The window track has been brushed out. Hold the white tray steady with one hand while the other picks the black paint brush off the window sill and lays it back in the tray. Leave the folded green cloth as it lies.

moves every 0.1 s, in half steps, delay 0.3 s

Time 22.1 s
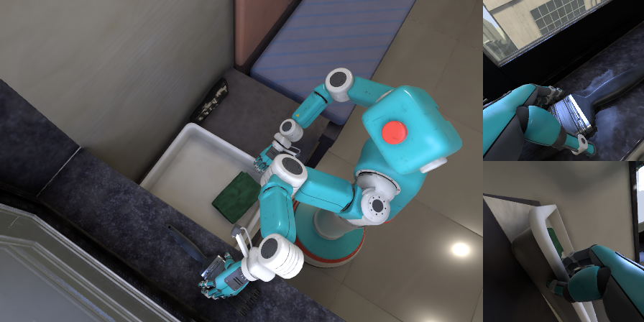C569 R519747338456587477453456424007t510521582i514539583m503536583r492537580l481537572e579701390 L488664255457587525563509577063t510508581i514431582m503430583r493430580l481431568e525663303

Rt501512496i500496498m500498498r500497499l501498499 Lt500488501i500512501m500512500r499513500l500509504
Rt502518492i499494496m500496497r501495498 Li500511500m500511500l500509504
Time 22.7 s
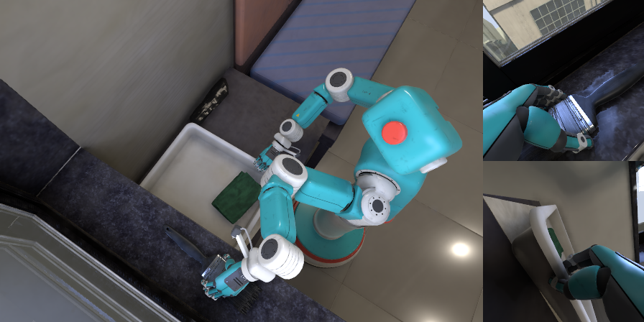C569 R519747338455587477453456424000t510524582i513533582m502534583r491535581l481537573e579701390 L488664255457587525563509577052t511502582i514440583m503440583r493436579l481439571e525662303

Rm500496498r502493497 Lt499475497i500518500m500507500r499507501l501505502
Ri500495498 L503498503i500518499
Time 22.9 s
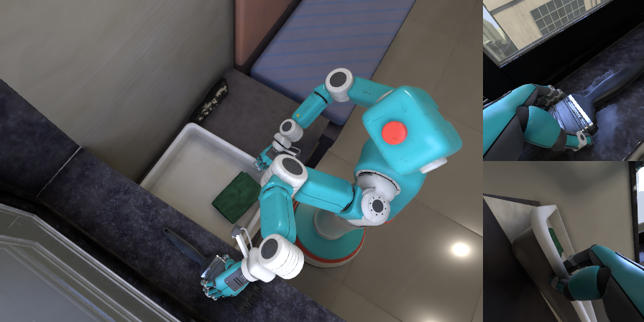C569 R519747338455587477453456423000t510524582i513533582m503534582r491534581l481536573e579701390 L488664255457587525563509577051t512498583i514438583m503438583r493436580l481438571e525663303

L503488503
R503498501 L506476511t498474496i500516499r499506500l501502501
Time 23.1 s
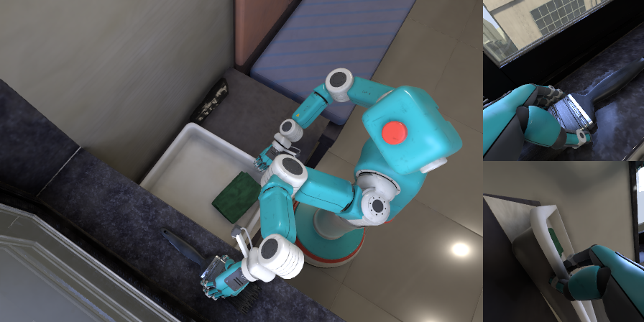C569 R519747338455587477453456423000t510524582i513533581m503534582r491534581l481536573e579701390 L488664255457587524563509577050t512498583i514438583m503438583r493436580l481438571e525663303

L510460522t498472496m500505499r500501500
Rt501516494l501497499 L513452542500500500500
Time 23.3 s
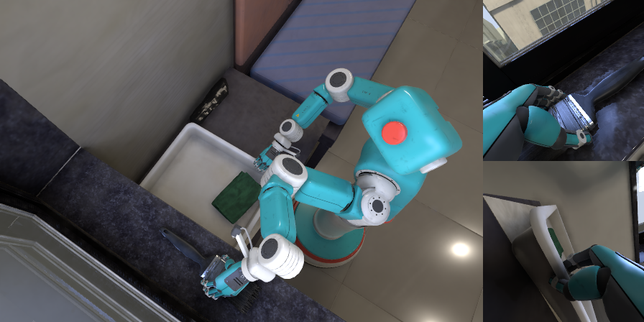C569 R519748338455587477453456423000t510524582i514533582m503534582r491534581l481536573e579701390 L488664256458587525563509577050t512499583i514440583m502439583r492440581l482439571e525662303

Rr502493496 L516456569
L516466590
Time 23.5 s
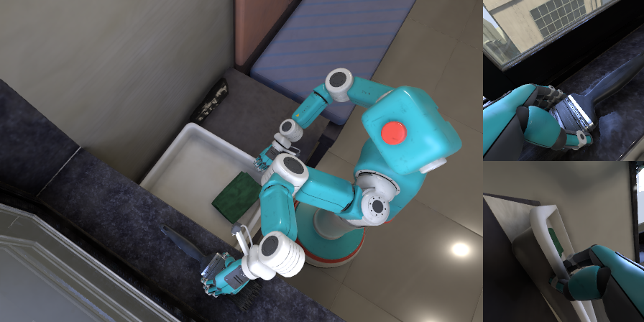C569 R519747338455587477453456423000t510524582i514533582m503534582r491534581l481536573e579701390 L488660258458587525563509577050t511499582i514440583m502440583r492440580l482439571e526660303

L512478604500502500500
L507490606500508500500t500473497l499502501e512534551
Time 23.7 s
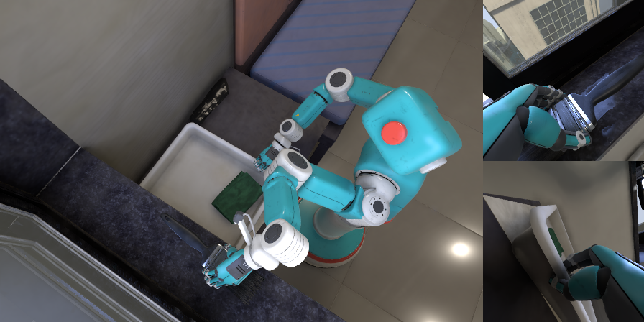C569 R519747338455587477453456423000t510524582i514533582m503534582r491534581l481536573e579701390 L490655264458587525563509577050t511499582i514439583m502439583r492439580l482438571e528659308

Ri500496498m500497498 L495502604500514500500e503550537
L481512600502520499500e495556521
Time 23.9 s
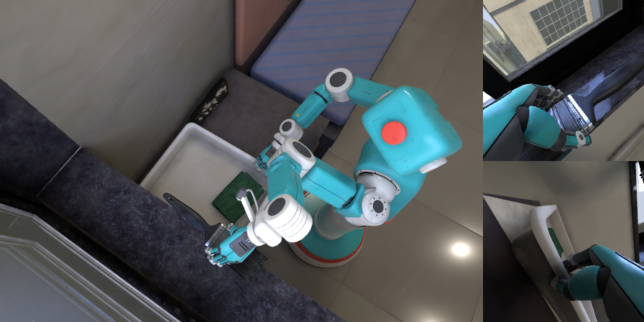C569 R519747338455587477453456423000t510524582i514533582m503534582r491534581l481536573e579701390 L490653275458587525564509577050t510499582i514439583m502439583r492439580l482438571e531660315

L468520599502526499500e494550513
Ri499496498 L459528593500532500500e493548505
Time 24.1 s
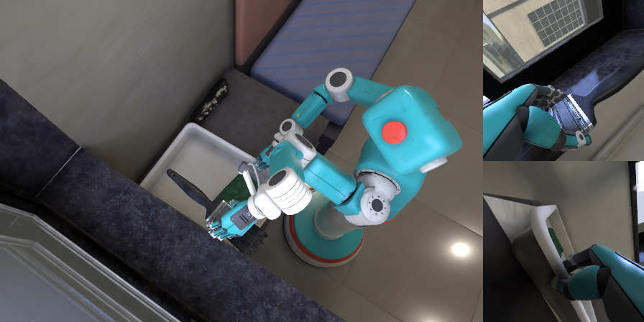C569 R519747338455587477453456423000t510524582i514533582m503534582r491534581l481536573e579701390 L490653286459587526567509573050t511499582i514439583m502439583r492439580l481438571e531665319

L452534585501536502500e490546497
L448540579501536502500e487546488
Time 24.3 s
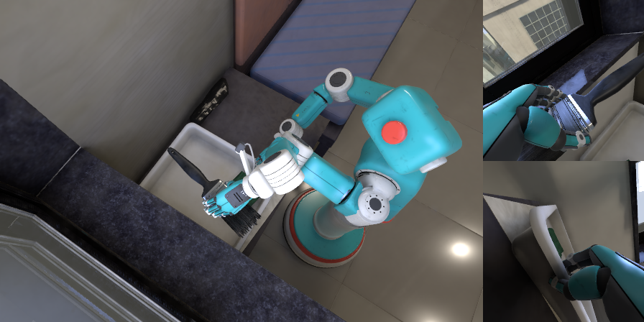C569 R519747338455587477453456423000t510524582i514533582m503534582r491534581l481536573e579701390 L486655297462587530574509567050t511499582i514439583m502439583r492439580l481439571e530670320

Rl500496499 L448550572502538499500e489540487
Rm500497499 L451562565502538499500e496540495
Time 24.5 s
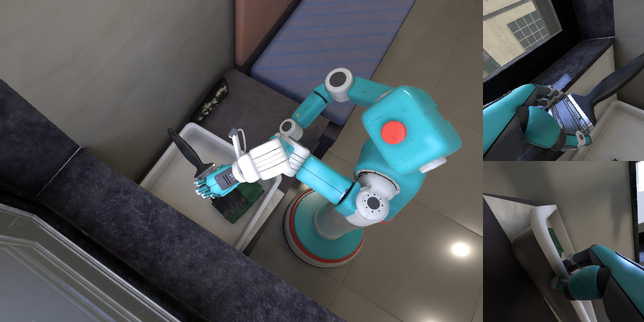C569 R519747338455587477453456423000t510524582i514533582m503534582r491534581l481536573e579701390 L481659307466587535582509557050t511499582i514439583m502439583r492439580l481439571e529675320

Rl501496499 L457574556503536501500e498546494
L464586547501532502500e498556490
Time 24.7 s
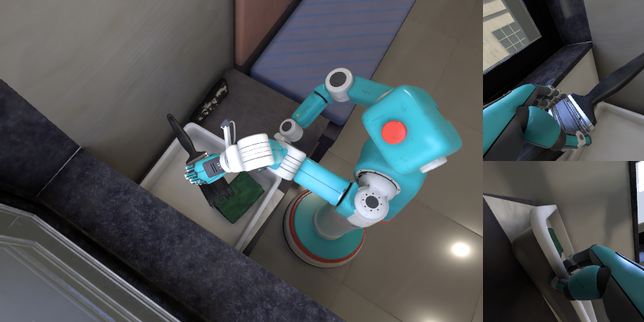C569 R519747338455587477453456423000t510524582i514533582m503534582r491534581l481536573e579701390 L475664315472588539589508546050t510499582i514439583m502439583r492439580l481439571e528679319

Rl502496499 L472596536501528502500e502562489
Ri500497499 L481600524500524500500e504566482
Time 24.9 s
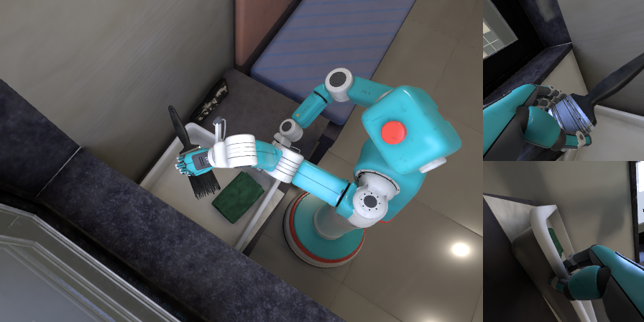C569 R519747338455587477453456423000t510524582i514533582m503534583r491534581l480536573e579701390 L470672321477587543594508533050t510499582i514439583m502439583r492439580l481439571e528684318

Rr501492496l502495498 L486602514500520500500e505572468
L492604507500518500500e506572457
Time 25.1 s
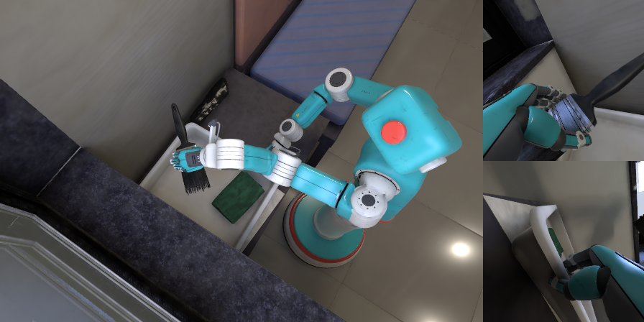C569 R519747338455587477453456423000t510524582i514533582m503534583r491534581l480536573e579701390 L467682325481587545597509523050t510499582i514439583m502439583r492439580l481439571e529691317

L495606504501516502500e510568452
Rr503491495 L497606503501516502500e513560448
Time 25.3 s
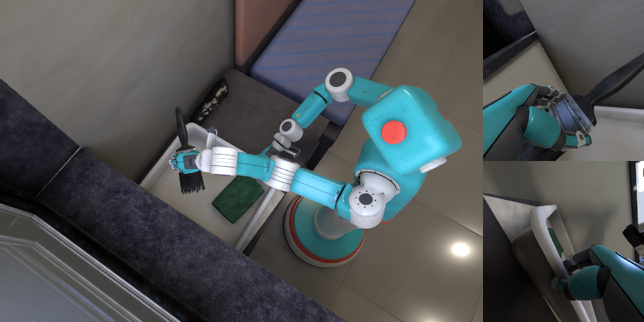C569 R519747338455587477453456423000t510524582i514533582m503534583r491534581l480536573e579701390 L465693327485587546598508516050t510499582i514439583m502439583r492439580l481439571e529698314

Rr504490495 L498604505500514500500e511548449
L497604503500512500500e512534464
